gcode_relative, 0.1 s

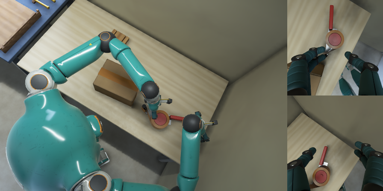R 599 -268 1023, 48 -20 -85, -38 -92 0, 101, tips 0 -59 146, 12 58 147, -12 59 147. L 464 -77 979, 18 -23 -96, -64 -77 7, 49, tips 0 34 146, 12 -33 146, -12 -33 146. Base. Camera 185 -198 1991, 24 20 -95, 85 -52 11

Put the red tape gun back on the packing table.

T1 G91 G1 X0.0 Y0.0 Z0.0 A0.0 B0.0 C0.0 S100.9
T2 G91 G1 X-1.3 Y0.4 Z1.3 A0.0 B0.0 C0.0 S49.7
